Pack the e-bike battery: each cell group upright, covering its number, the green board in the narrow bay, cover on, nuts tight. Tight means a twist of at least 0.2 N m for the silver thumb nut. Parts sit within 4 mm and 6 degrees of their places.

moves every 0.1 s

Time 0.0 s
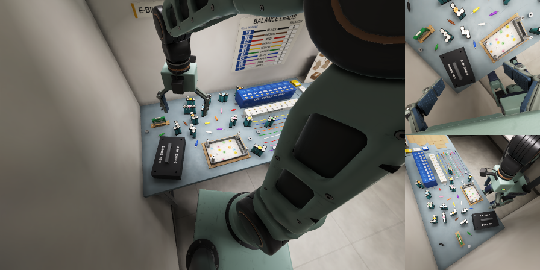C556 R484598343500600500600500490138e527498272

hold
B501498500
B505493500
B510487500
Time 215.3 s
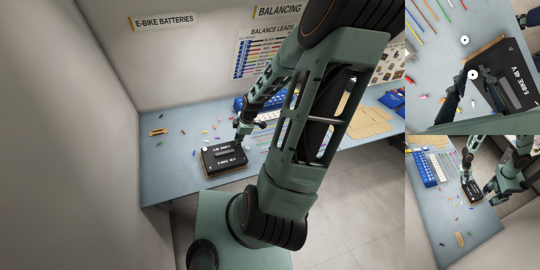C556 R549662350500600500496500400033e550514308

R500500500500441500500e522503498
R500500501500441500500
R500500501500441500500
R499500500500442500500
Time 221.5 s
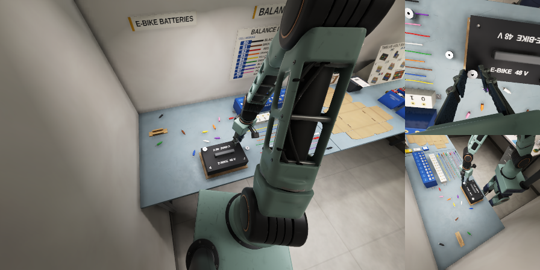C556 R549662349500600500421500439033e542514309

R501500501500442499500
R500500500499442500500e522502497
R500500500499442500500
R501500501500442500500
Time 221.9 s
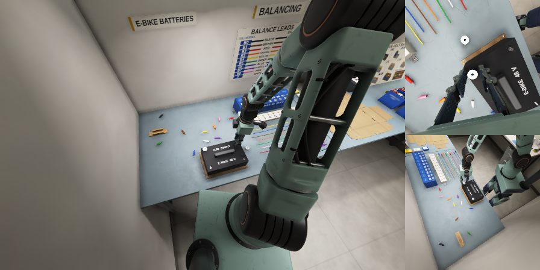C556 R549662350500600500508500400033e551514308

R500500501500442500500
R500500500500443500500
R499500500500442500500e524505498
R499500500500441500500
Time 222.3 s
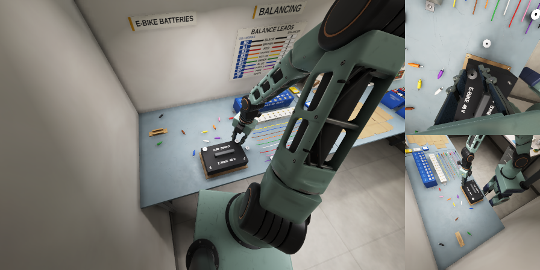C556 R549662350500600500581500442033e560516307

R500500501499441500500
R499500501499442500500
R499501500500442500500
R500501499500441500500
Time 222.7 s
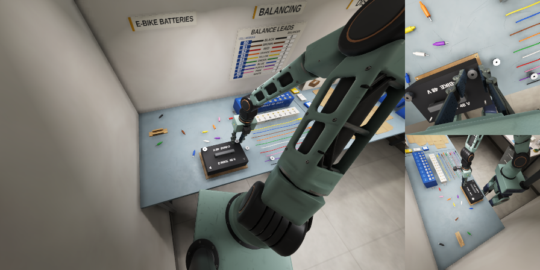C556 R549662350500600500599500516033e569519306

R500500499500442500500e524510496
R499500499500442500500
R499500499500442500500
R499500500500441500500e523513497
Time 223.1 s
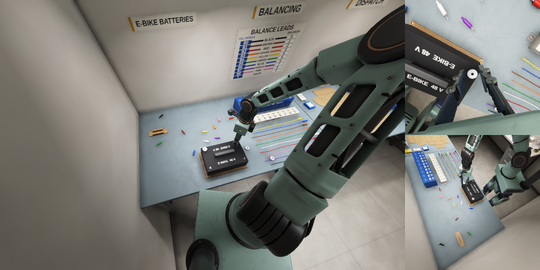C556 R549662350500600500540500591033e578523305

R500500499500441499500
R501501499500441499500
R500501499499441500500e522516496
R501500500499443500500
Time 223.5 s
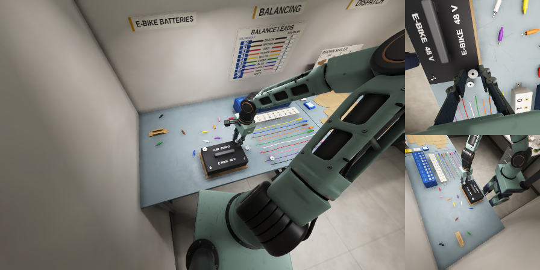C556 R549662349500600500454500589033e588529303

R501500500500450500500
R500500499500460500482e513511497
R500500499500477500500
hold
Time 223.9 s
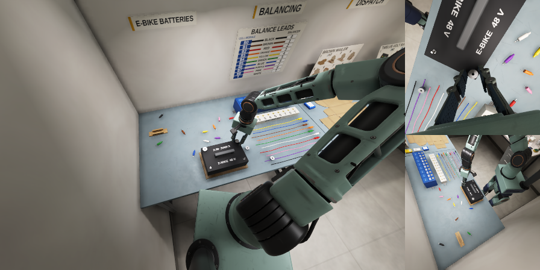C556 R549662349500600500413500549027e593533302

hold
hold
hold
hold
hold
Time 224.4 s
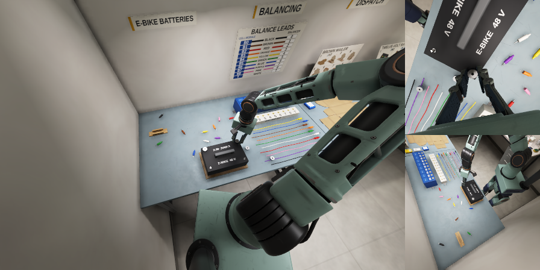C556 R549662349500600500412500548023e594533302

R500500499500516500500
R500500499500534500500
R500500500500548500500e486488503
R500500500500556500500
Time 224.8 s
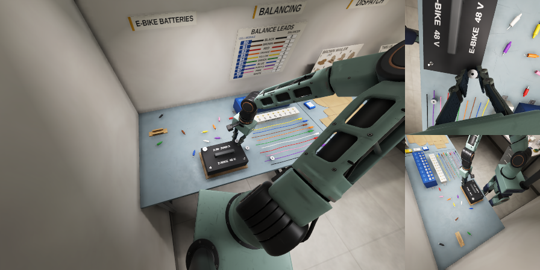C556 R549662349500600500441500581023e590530303

R500500500500558500500
R500500500500558500500
R500500500500559500500e481488503
R500500500500558500500
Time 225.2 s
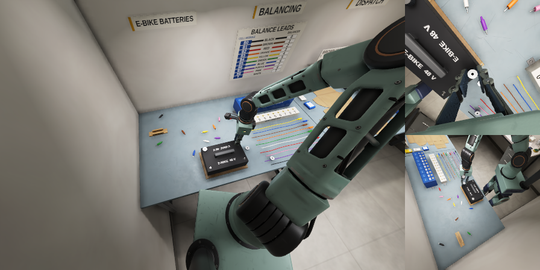C556 R549662350500600500524500597023e581524304

R501500501500559500500
R501500501500558500500
R501500501500558500500
R501500501500558500500
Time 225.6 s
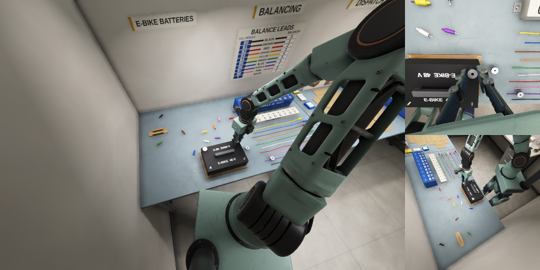C556 R549662350500600500585500552023e571520306

R501500501500559500500e480492503
R501500500500558500500
R501500500500559500500
R501499500500558500500
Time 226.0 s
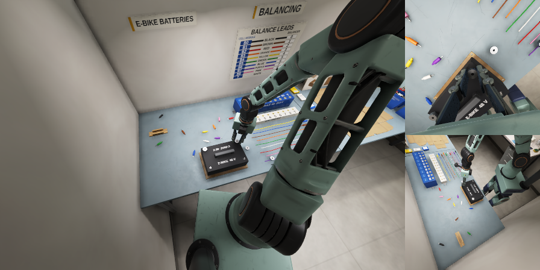C556 R549662350499600500590500456023e562517307

R501499500500558500500e481495502
R501499500500559500500
R501499499500558500500
R501499499500557499500
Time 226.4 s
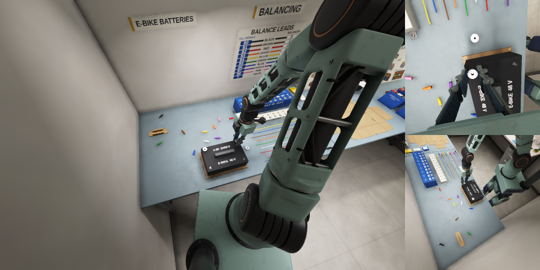C556 R549662350499600500523500403023e553515308

R501499499500558499500e480498501
R501499499500558500500
R500499499500559500500
R500499499500556499500
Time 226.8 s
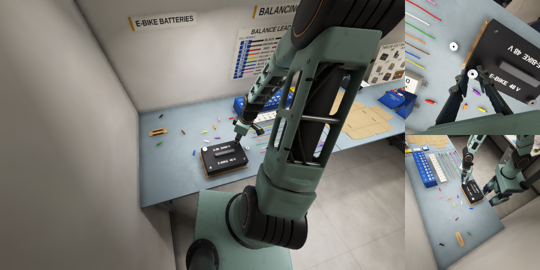C556 R549662349499600500439500420023e545514309

R500499499499550500500
R500499499500540500510
R500499499500522499500
hold
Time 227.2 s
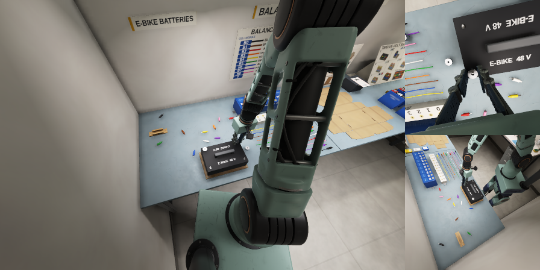C556 R549662349500600501406500466026e538514309

hold
R500500500500500500500
hold
hold
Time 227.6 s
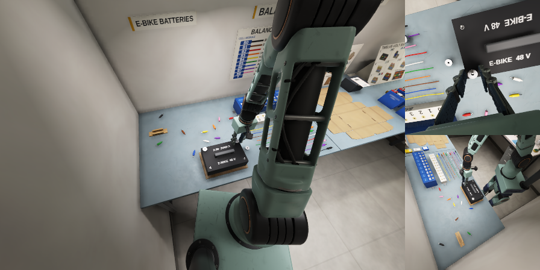C556 R549662349500600500405501468033e538514309

R500501500500484500500
R500501500499466500500e515500499
R501500500499453500500
R501499501500446500500
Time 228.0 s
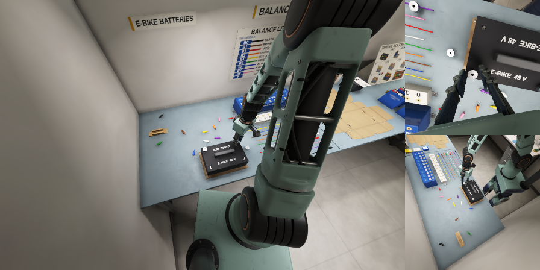C556 R549662349500600500428500431033e543514309

R500500501500443500500
R500500501500442500500
R501500501500441500500
R501500500500442500500e523502498
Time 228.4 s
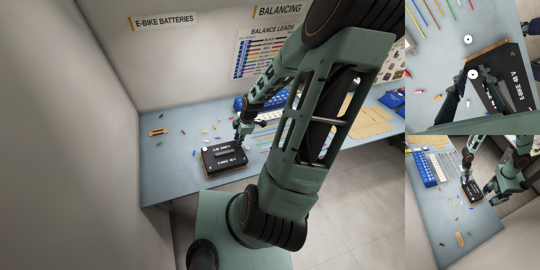C556 R550662350500600500518500402033e551514308

R500500500499443500500
R500500501499442500500
R499501501500442500500
R499501500500442500500
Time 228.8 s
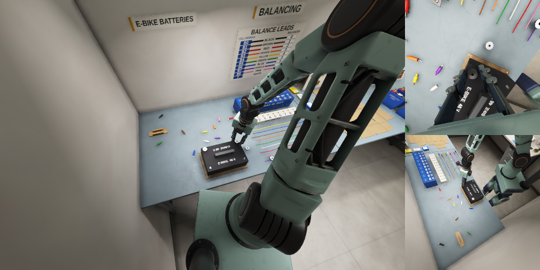C556 R549662350500600500588500452033e560516307

R499500500500442500500e524507496
R500500500500443500500
R500500499499442500500
R499500500499441500500
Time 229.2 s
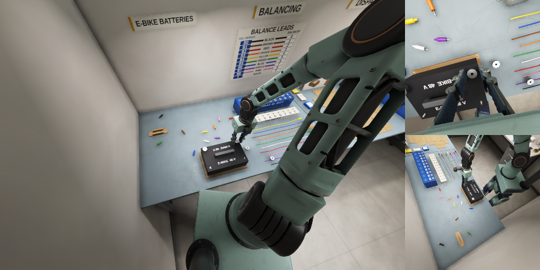C556 R549662350500600500593500537033e569519306

R499500500500442500500e524510497
R500500499500442500500
R500500499500442500500
R499501499500442500500
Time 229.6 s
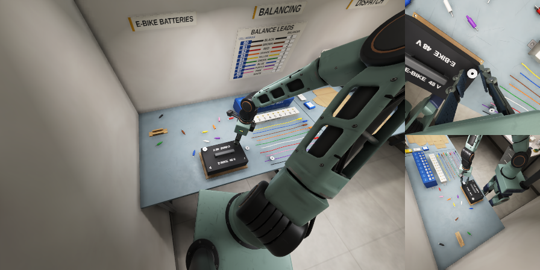C556 R549662350500600500541500591033e579524305

R499501499500441500500e523514496
R500500499500441500500
R501500500500442500500
R500500500500443499500e519515497
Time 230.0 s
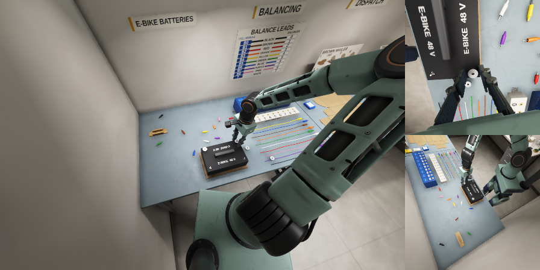C556 R549662349500600500445500584033e588529303

R500500500500451499500
R500500499500460500482
R500500500500478500500
R500500500500493500500
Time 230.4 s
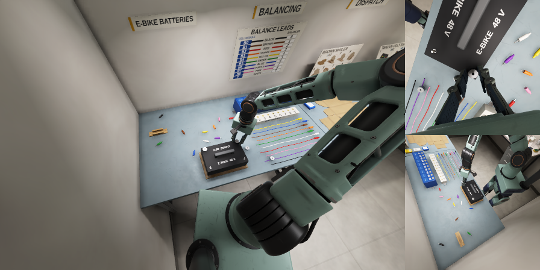C556 R549662349500600500413500549024e593534302

hold
hold
hold
hold
hold
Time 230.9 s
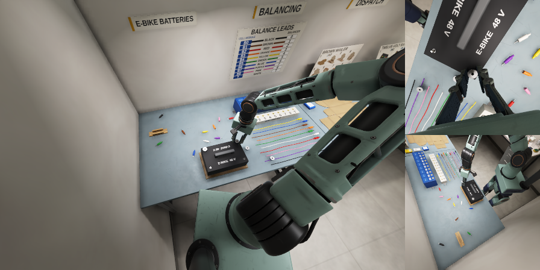C556 R549662349500600500413500549024e594534302

R501500500500516500500
R501500500500533500500
R500500500500546500500e487490503
R500500500500555500500
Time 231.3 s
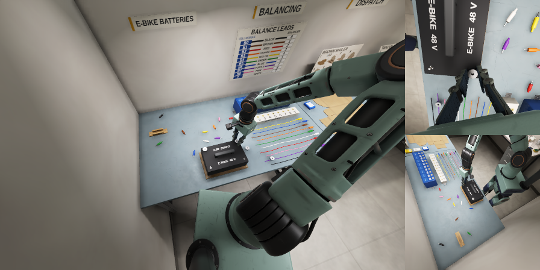C556 R549662349500600500450500587023e590531303

R500500500500559500500
R501500500500558500500
R501500500500559500500e480488503
R501500500500559500500
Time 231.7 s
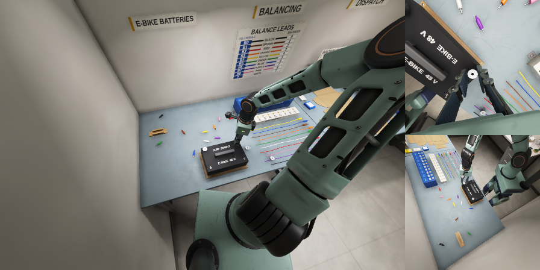C556 R549662350500600500535500594023e581525304

R501500500500560500500
R501500501500558500500
R501500500500559500500
R501500500500559500500e479491503
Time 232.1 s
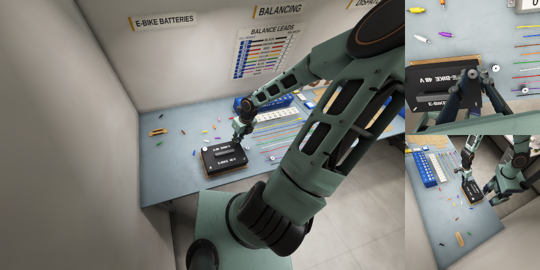C556 R549662350500600500595500532023e571520306

R501499500500559500500
R501499500500559500500
R501499500500558500500
R501499500500558500500
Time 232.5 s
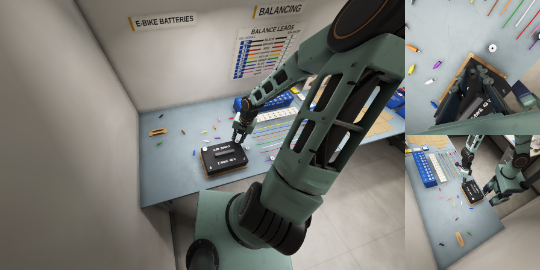C556 R549662350500600500584500447023e562517307

R501499500500559500500e481495502
R501499499500558500500
R501499499500558500500
R500499499500558500500
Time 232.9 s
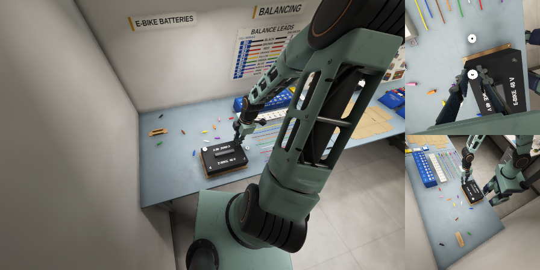C556 R549662350500600500512500401022e554515308

R500499499500559500500
R500500500500500500500
hold
hold
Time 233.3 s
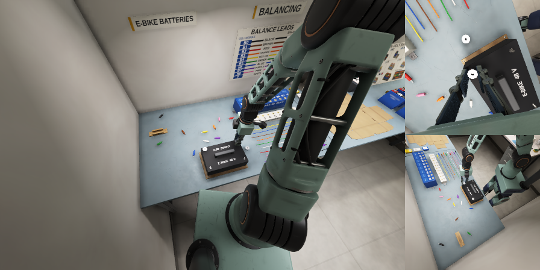C556 R549662350499600500501500400022e551515308

R501500500500499500492
hold
R501500500500499500513
hold
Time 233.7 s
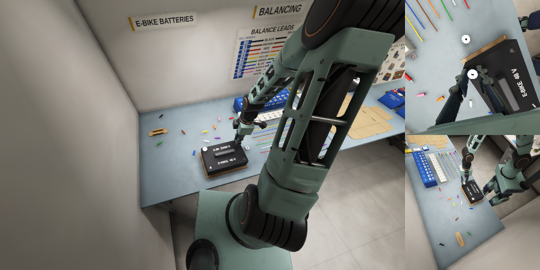C556 R550662350499600500501500400026e551515308

hold
hold
hold
hold
R499493500
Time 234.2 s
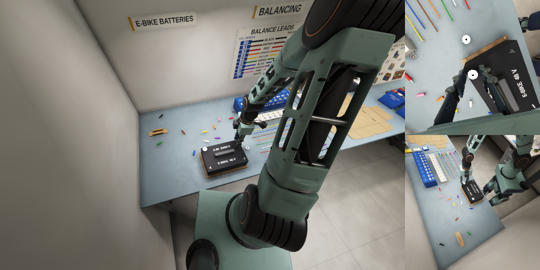C556 R550662350499600500501500400035e551515308

R500485500500498500500
R501480499500488500500
R502480500500475500503
R505484500500465500500
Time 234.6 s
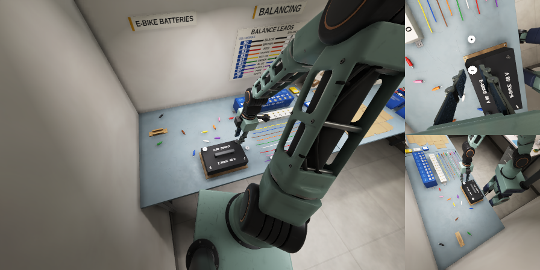C556 R550655350499600500521501402037e552511302

R506490500500460500500e517498490
R507494500500457499500e518501493
R507497500499457499500
R506498500499456500500
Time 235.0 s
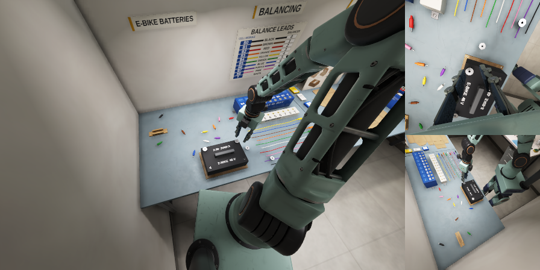C556 R553651349500600500580500440038e559510299

R506498500500457500500
R507499500500456500500
R507499500500457500500
R507499500500457500500
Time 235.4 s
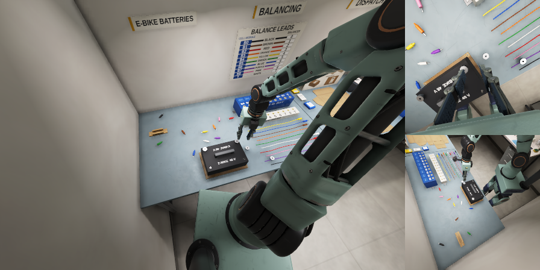C556 R556651349500600500600500502038e566512296

R508500500500457500500e520506495
R508500500500457500500e522508495
R509500500500457500500e521508495
R509500500500456500500e521508495
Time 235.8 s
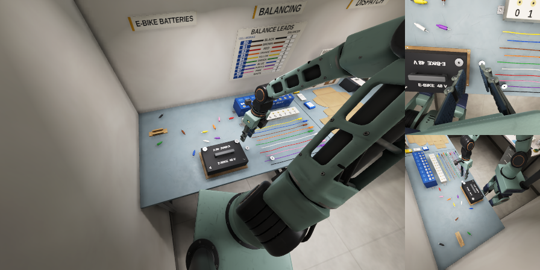C556 R560651349500600500578500563038e575514294

R509501500500457500500e520509495
R510502500500456499500e521510495
R509502500500456499500
R509502500500457500500
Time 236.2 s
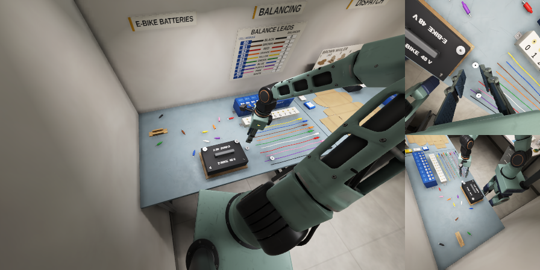C556 R563651350500600500523500597038e584519292

R509504500500459500500
R511510500500469500500
R512517500500481500500
R509526500500491500500
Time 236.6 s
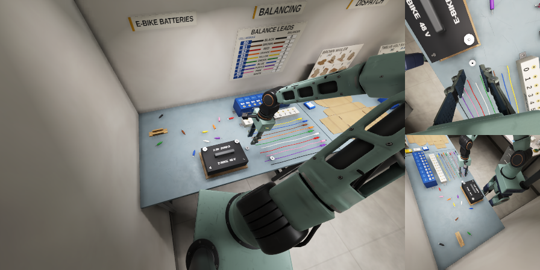C556 R568657349500600500482500598038e592525291

R503532500500497500500e509519517
R500533500e506519519
R500531500e503517518
R500523500e501513514
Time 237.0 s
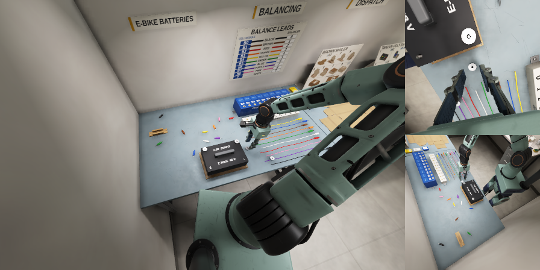C556 R569671349499600500481500598038e595533299

R499515500e500508509
R500507500e500503504
Re500501501
hold
hold
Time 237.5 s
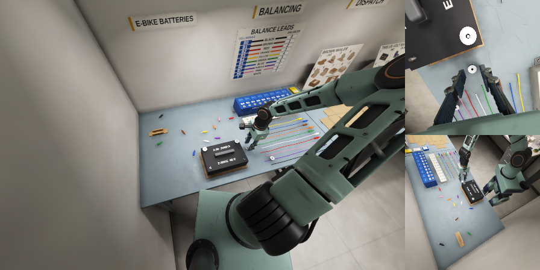C556 R568674349500600500481500598038e595535302

hold
R500504500
R500509500
R500514500
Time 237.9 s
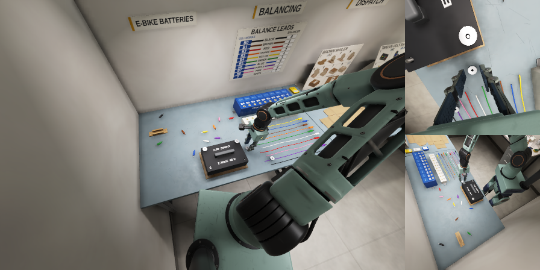C556 R568676349499600500481500598038e595536303

R501516500
R501514500
R500509500
R500504499
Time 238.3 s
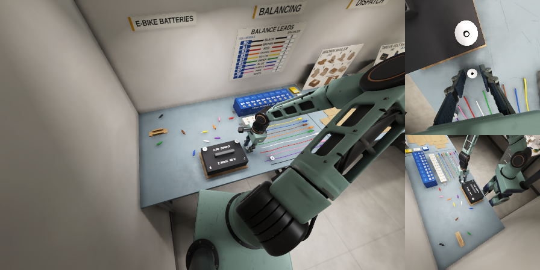C556 R569681349500600500481500598038e595540306

hold
hold
R500500500500500500472
hold
hold
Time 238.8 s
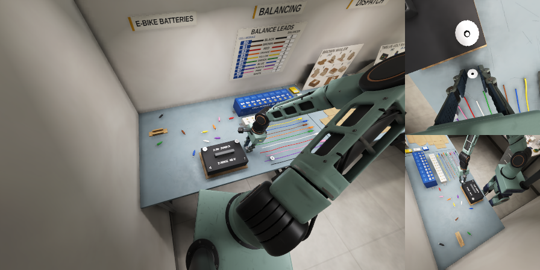C556 R569682349500600500481500598026e595540306

hold
hold
hold
hold
hold
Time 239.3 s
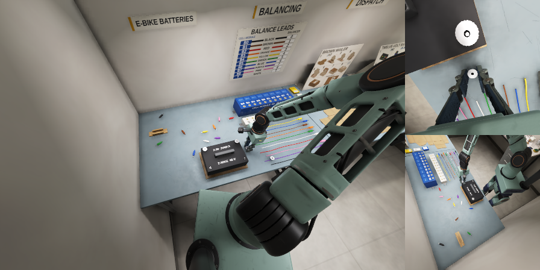C556 R569682349500600500481500598023e595540306

R500492500
R500483500
R500471500e499483483
R500461500e498478477
